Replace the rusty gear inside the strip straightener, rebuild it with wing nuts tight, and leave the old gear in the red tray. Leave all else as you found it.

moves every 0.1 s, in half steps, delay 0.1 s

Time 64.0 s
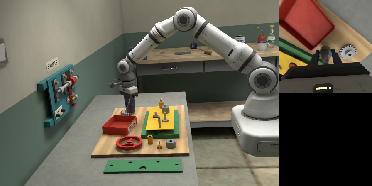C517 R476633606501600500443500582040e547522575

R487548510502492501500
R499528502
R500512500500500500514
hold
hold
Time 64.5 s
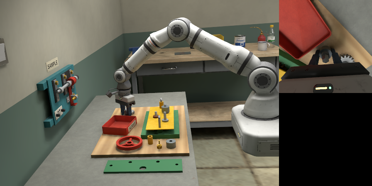C517 R472644609501600501436500577041e542532578

hold
hold
hold
R501472498
R501442498500500500482
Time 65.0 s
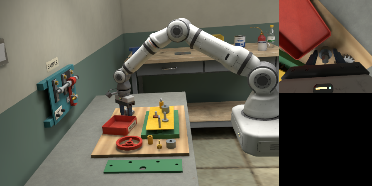C517 R472644609501600501436500577054e542532578

R502420501
R506416502500502500500
R528426504500514500500
R558442505500528500500
R583462507500540500500
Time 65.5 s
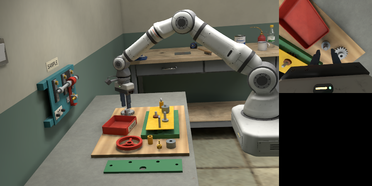C517 R474626609501600501439500580036e548522576

R595476509500546500500
R601484511500548500500
R602486509500548500500
R604486511500550500500
R599488510500548500500
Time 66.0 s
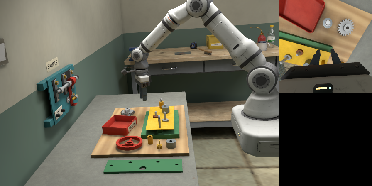C517 R498619611500600501475499597036e565506575

R585496508498542499500
R568510508498534499500
R540536504501520498500
R517556501
R503560500
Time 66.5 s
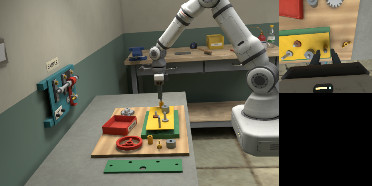C517 R518621613500600500509500600036e576499575

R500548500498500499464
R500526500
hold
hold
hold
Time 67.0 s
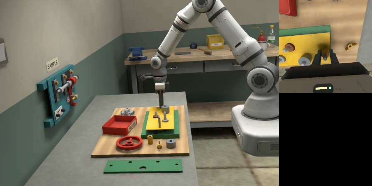C517 R519631613501600500510500600022e571503578

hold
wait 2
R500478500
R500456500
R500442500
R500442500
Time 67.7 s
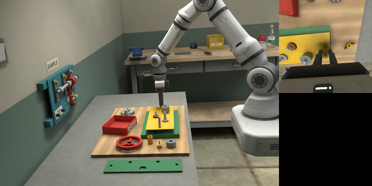C517 R519627613500600500510500600021e573501577

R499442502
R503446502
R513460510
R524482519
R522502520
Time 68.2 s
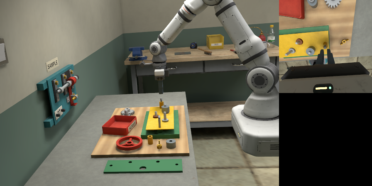C517 R519613614500600500510500600006e580496573

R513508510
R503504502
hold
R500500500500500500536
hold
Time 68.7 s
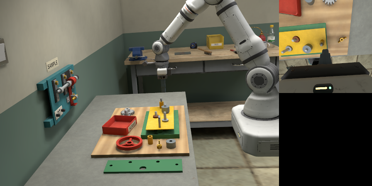C517 R523613616501600500510500600000e581496574

hold
hold
hold
hold
hold
